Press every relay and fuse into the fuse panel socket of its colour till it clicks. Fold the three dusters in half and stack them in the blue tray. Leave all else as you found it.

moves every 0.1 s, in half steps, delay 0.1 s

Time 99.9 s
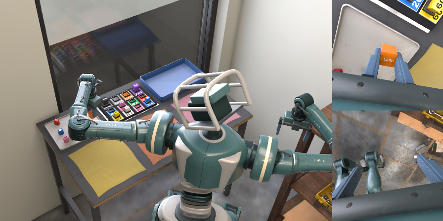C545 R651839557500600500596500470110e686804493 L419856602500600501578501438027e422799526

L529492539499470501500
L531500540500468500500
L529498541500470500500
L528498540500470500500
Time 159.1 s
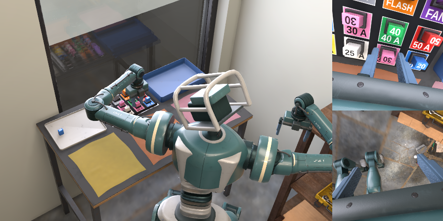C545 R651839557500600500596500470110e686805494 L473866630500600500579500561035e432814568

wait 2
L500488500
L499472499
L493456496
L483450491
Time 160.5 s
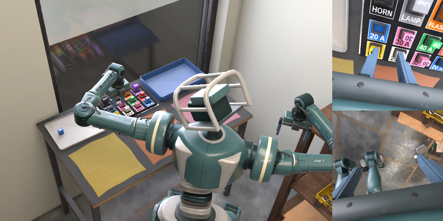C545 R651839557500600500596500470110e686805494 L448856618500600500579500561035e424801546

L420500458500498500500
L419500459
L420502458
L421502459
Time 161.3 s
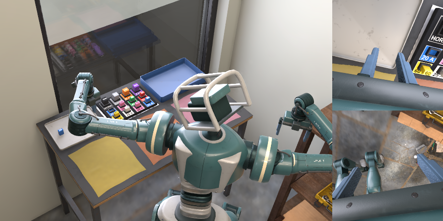C545 R651839557500600500596500470110e686805494 L415856600500600500578500563035e423792525

L420500458500498500500
L420500458
L420500461
L423502461
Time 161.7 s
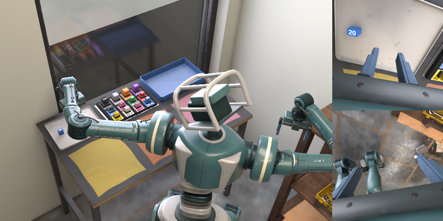C545 R651839557500600500596500470110e686805494 L398856591500600500577500563035e424793521

L430508465
L441514471501498501500
L465524484
L487526493
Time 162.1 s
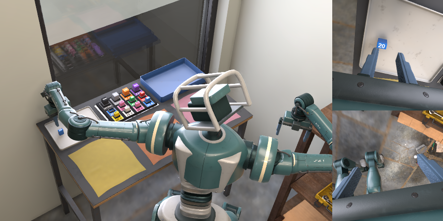C545 R651839557500600500596500470110e686805493 L383857583500600500577500564035e424794520

L500518500
L500506500
hold
hold
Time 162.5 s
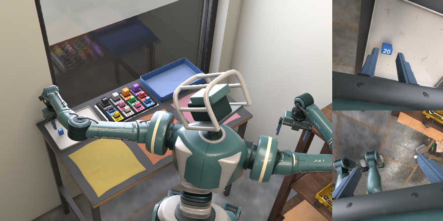C545 R651839557500600500596500470110e686805493 L381861583500600501577500564035e424795521

L500504500
L501508499497500500500
L503514497
L501518496
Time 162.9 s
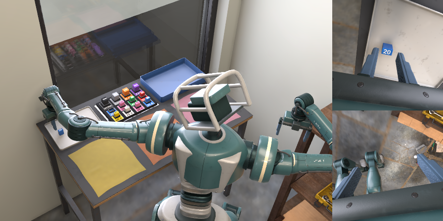C545 R651839557500600500596500470110e686805494 L381862582500600500577500564035e423795521

L501524499
L500526500
L500524500
L500520500
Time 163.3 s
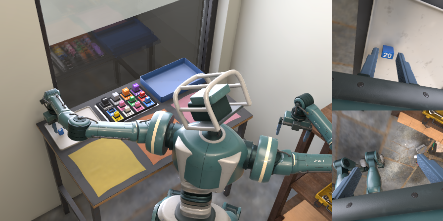C545 R651839557500600500596500470110e686805494 L382867582500600499577501564035e423796521

L500516500
L500512500
L500506500
hold
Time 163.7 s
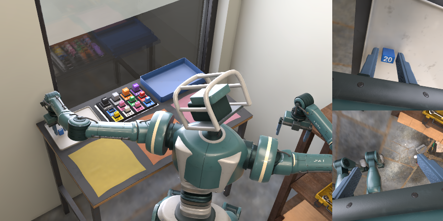C545 R651839557500600500596500470110e686805494 L382870582500600499577501564035e423796522

hold
L500500500500500500465
hold
hold
hold
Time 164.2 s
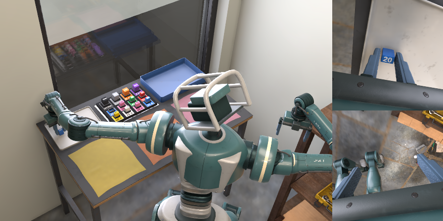C545 R651839557500600500596500470110e686805494 L382870582500600499577501564024e423796522

hold
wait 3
L500488500
L500474500
L500456500
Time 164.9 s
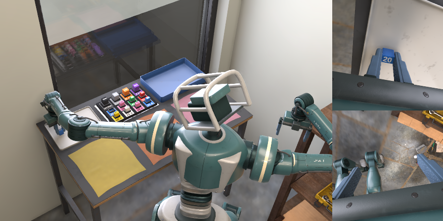C545 R651839557500600500596500470110e686805494 L382869582500600499577500564022e423796522

L501444501
L515440510
L534446520
L552466533
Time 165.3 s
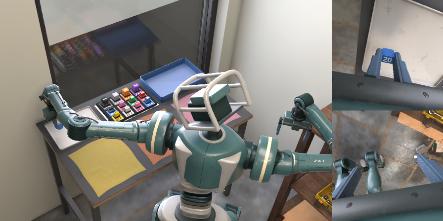C545 R651839557500600500596500470110e686805494 L383858583500600500577500564022e424793521

L566486542500502500500
L571498548
L570500546500502500500
L570498546
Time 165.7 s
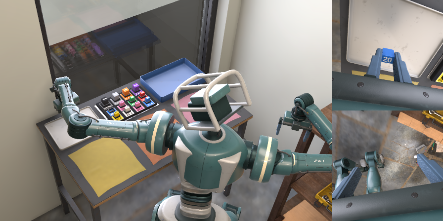C545 R651839557500600500596500470110e686805494 L395854591499600500577501563022e424792522

L570498546501502499500e495512527
L571498548
L570498546500502500500
L570498546
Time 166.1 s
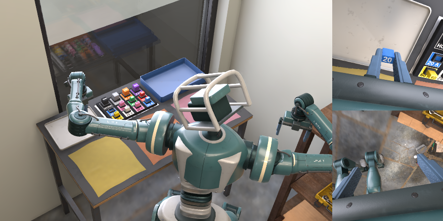C545 R651839557500600500596500470110e686805494 L410854601500600500578500563022e423793527

L570498546500502500500
L570498546
L570498546501502499500
L571500548
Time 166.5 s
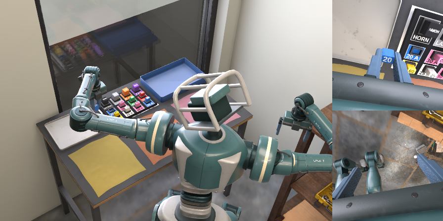C545 R651839557500600500596500470110e686805494 L425853611500600500579501562022e423796536

L567504543500502500500
L552522533500502500500
L531540520
L514542509
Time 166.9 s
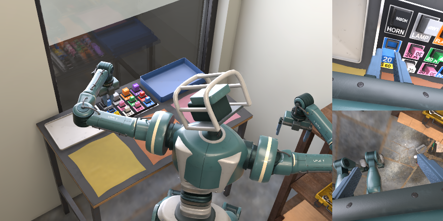C545 R651839557500600500596500470110e686805494 L438855620500600500579500561022e424801546

L504532504
L500518500
hold
hold
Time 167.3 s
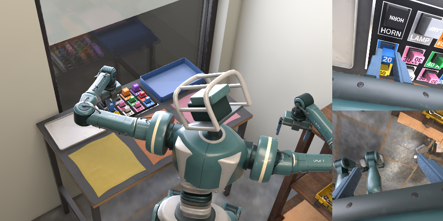C545 R651839557500600500596500470110e686805494 L440862621500600500580500561022e424801547

hold
L499502501
L499504501
L499506501
L499506501
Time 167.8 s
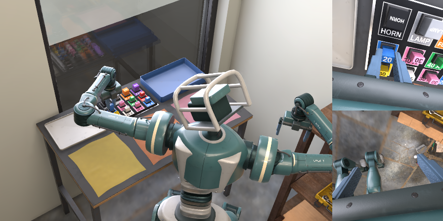C545 R651839557500600500596500470110e686805494 L440862621500600500580500561022e424801547

hold
hold
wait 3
L500504497
L499508499
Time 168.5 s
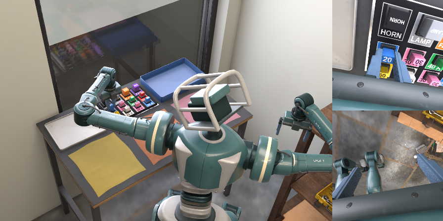C545 R651839557500600500596500470110e686805494 L440863621500600500580500561022e424801548

L500510500
L501510501
L500512500
L500514500
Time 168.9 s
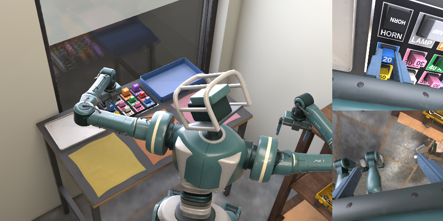C545 R651839557500600500596500470110e686805494 L440865621500600500580500561022e424801548

L500516500
L500518500
L500520500
L500522500
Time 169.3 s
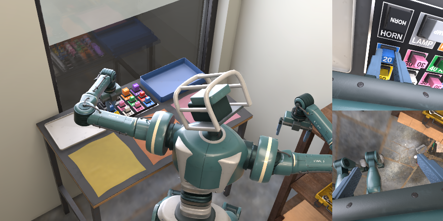C545 R651839557500600500596500470110e686805494 L440865621500600501579500561022e424801548

L500516500
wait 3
L500514500
L500510500
L500506500
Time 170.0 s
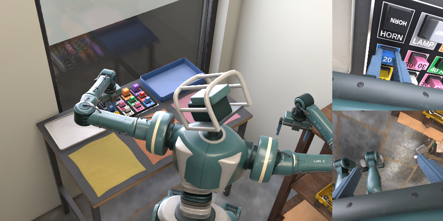C545 R651839557500600500596500470110e686805494 L440866621500600501579500561022e424802548

L500502500
L500500500
L500496500
hold
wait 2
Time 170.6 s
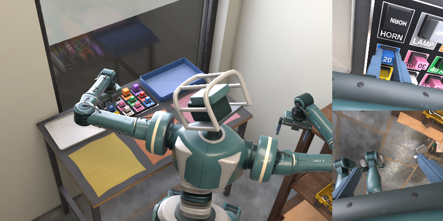C545 R651839557500600500596500470110e686805494 L440866621500600500580500561022e424802548

L500496500500500500512
hold
hold
hold
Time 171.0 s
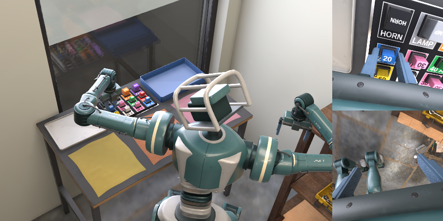C545 R651839557500600500596500470110e686805494 L440866621500600500580500561034e424801548

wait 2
L500494500
L500486500
L501474499
L501468496500500500490
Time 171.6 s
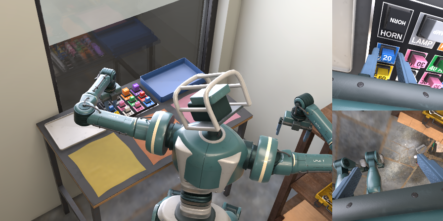C545 R651839557500600500596500470110e686805494 L440864621500600500580500561034e424801548

L507470487
L517476478500500500481
L524488468
L529496464500500500485
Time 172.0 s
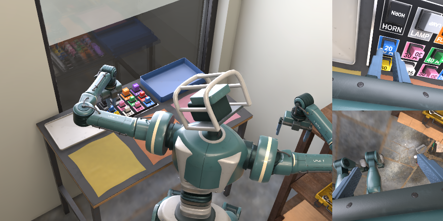C545 R651839557500600500596500470110e686805494 L442859619500600500580500561015e424800545

L526504466e496498476
L523508472e497502483
L514512483e499500490
L506516492e501492499
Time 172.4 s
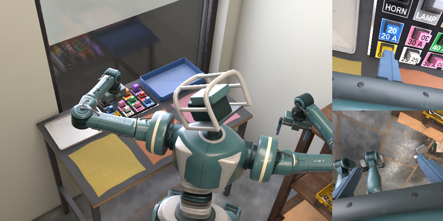C545 R651839557500600500596500470110e686805494 L447859612500600501580500561000e423799540

Le500498500
hold
hold
hold
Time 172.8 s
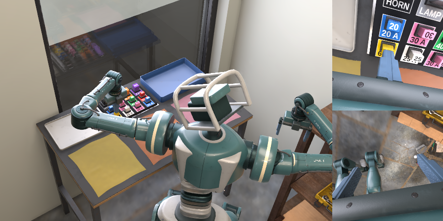C545 R651839557500600500596500470110e686805494 L448860611500600500580500561000e423798540

L500502500
L500504500
L500506500
L500508500
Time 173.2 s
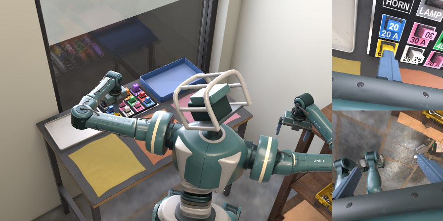C545 R651839557500600500596500470110e686805493 L448861611500600500580500561000e423798540

L500508500
L500508500
L500508500
L500512500
L500514500
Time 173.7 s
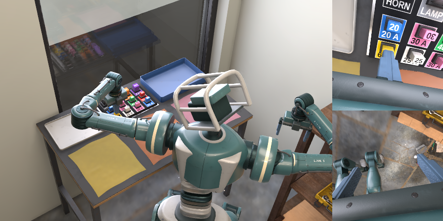C545 R651839557500600500596500470110e686805493 L448862611500600501580500561000e423798540

L500516500
L500520500
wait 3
L500512500
L501506501
L506496506
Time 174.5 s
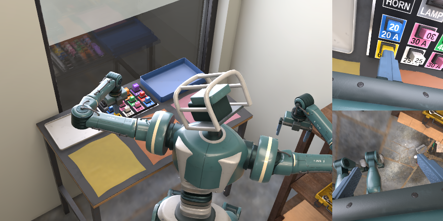C545 R651839557500600500596500470110e686805493 L448862611500600501580500561000e423798540

L514486512
L525486520
L534494526497500500500
L538500530
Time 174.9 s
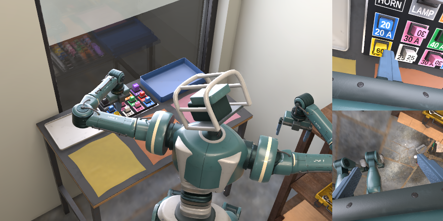C545 R651839557500600500596500470110e686805494 L452860614500600500580500561000e423800543

L538502530
L534504526
L528508520
L517512514
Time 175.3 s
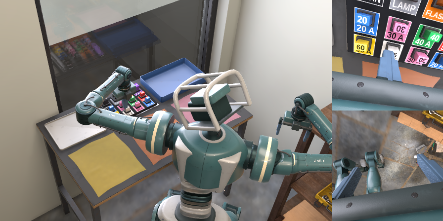C545 R651839557500600500596500470110e686805494 L459861620500600499580501561000e425804552

L506514506
hold
hold
hold
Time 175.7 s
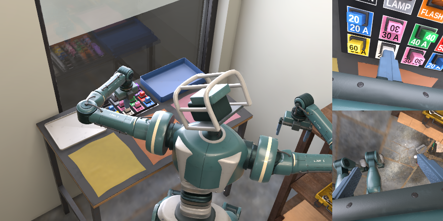C545 R651839557500600500596500470110e686805493 L460862621500600499580501561000e426805555

hold
L500508500
hold
L500510500
L500512500
L500514500
L500516500
L500518500
hold
L500520500
L500522500
L500524500
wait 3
L500510500
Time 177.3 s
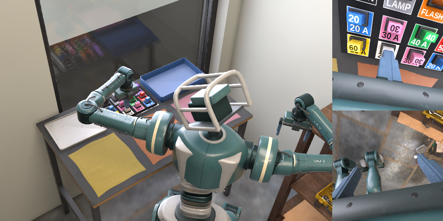C545 R651839557500600500596500470110e686805493 L460862621500600499579500561000e426805555

L501494499499502499500
L501468499499506499500
L503446497500510500510
L507454496500518500507
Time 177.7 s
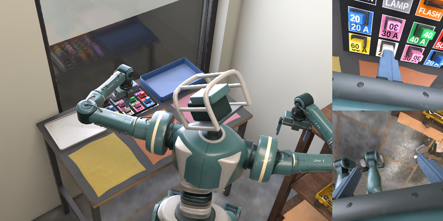C545 R651839557500600500596500470110e686805494 L461858621500600498581501559000e426805555

L513474493500526500508
L516488493500532500500
L516492493500532500503
L516494493500532500500
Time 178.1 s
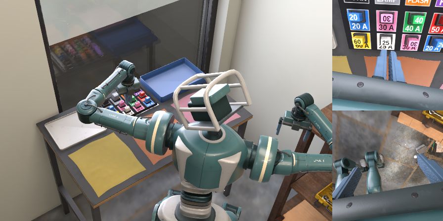C545 R651839557500600500596500470110e686805494 L463853619500600499591500542008e426805555

L516494493500532500504
L516494493500534500500
L514494495500534500500
L513494493500532500500
